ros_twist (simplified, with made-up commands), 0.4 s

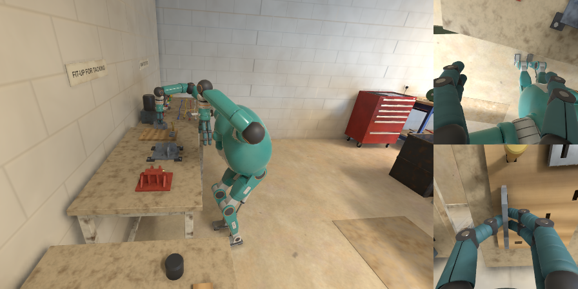R 503 -353 78, 0 0 -100, 21 98 0, 1, tips 0 -10 145, 12 9 146, -12 8 147. L 335 307 224, 0 0 -100, 0 -100 0, 126, tips 0 75 145, 12 -74 147, -12 -74 147. Base. Camera 577 1198 619, -30 -85 -43, -95 31 5

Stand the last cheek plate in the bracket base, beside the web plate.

right_twist: {linear: {x: 0.003, y: 0.028, z: 0.167}, angular: {x: -0.02, y: 0.00, z: -0.11}}
right_gripper: {position: 0.000}
right_thumb: {thumb_x: 0.000, thumb_y: 0.000, thumb_z: 0.000}
right_index: {index_x: 0.000, index_y: 0.000, index_z: 0.000}
right_middle: {middle_x: 0.000, middle_y: 0.000, middle_z: 0.000}
left_twist: {linear: {x: 0.000, y: 0.000, z: 0.000}, angular: {x: 0.00, y: 0.00, z: 0.00}}
left_gripper: {position: 0.126}
left_thumb: {thumb_x: 0.000, thumb_y: 0.000, thumb_z: 0.000}
left_index: {index_x: 0.000, index_y: 0.000, index_z: 0.000}
left_middle: {middle_x: 0.000, middle_y: 0.000, middle_z: 0.000}
cmd_vel: {linear: {x: 0.000, y: 0.000}, angular: {z: 0.000}}
